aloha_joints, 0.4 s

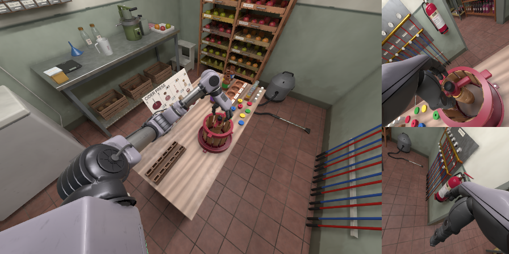R joints 31 94 125 90 -83 35, 423 -451 501, 0 0 -100, 100 0 0, 96, tips 15 -12 123, 26 105 124, 5 106 125, -16 106 122, -40 102 103. L joints 33 42 90 74 -101 -47, 536 426 238, 0 0 -100, -50 86 0, 56, tips 14 -11 124, 24 -82 125, 5 -82 125, -11 -40 66, -27 -38 59. Torso joints 784. Base. Head 65 54. Camera 190 66 788, 24 53 -81, 91 -42 0
[0.584, 0.726, 1.572, 1.284, -1.757, -0.822, 0.59, 0.014, -0.011, 0.124, 0.024, -0.082, 0.125, 0.005, -0.082, 0.125, -0.011, -0.040, 0.066, -0.027, -0.038, 0.059, 0.544, 1.646, 2.179, 1.574, -1.444, 0.612, 1.00, 0.015, -0.012, 0.123, 0.026, 0.105, 0.124, 0.005, 0.106, 0.125, -0.016, 0.106, 0.122, -0.040, 0.102, 0.103, 0.784, 0.000, 0.000, 0.000, 1.142, 0.946]

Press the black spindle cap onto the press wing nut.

[0.657, 0.784, 1.694, 1.383, -1.842, -0.659, 0.59, 0.015, -0.011, 0.124, 0.024, -0.082, 0.125, 0.005, -0.082, 0.125, -0.011, -0.040, 0.065, -0.027, -0.038, 0.059, 0.544, 1.646, 2.179, 1.574, -1.445, 0.612, 1.00, 0.015, -0.012, 0.123, 0.026, 0.105, 0.124, 0.005, 0.106, 0.125, -0.016, 0.106, 0.122, -0.040, 0.102, 0.103, 0.784, 0.000, 0.000, 0.000, 1.142, 0.946]
